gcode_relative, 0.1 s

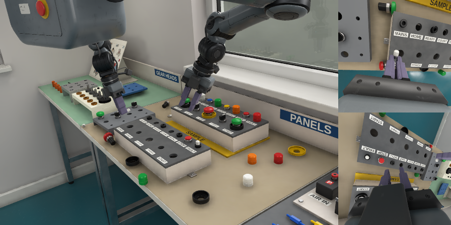R 329 -94 194, -22 39 -89, -22 87 43, 27. L 285 217 125, 12 -19 -98, -30 -94 15, 8. Base. Camera -474 -803 601, 66 66 -37, 67 -73 -10

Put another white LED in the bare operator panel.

T1 G91 G1 X5.3 Y9.7 Z6.2 A3.4 B0.5 C2.0 S27.4
T2 G91 G1 X2.6 Y-14.7 Z6.3 A-1.6 B-2.2 C-3.5 S0.0
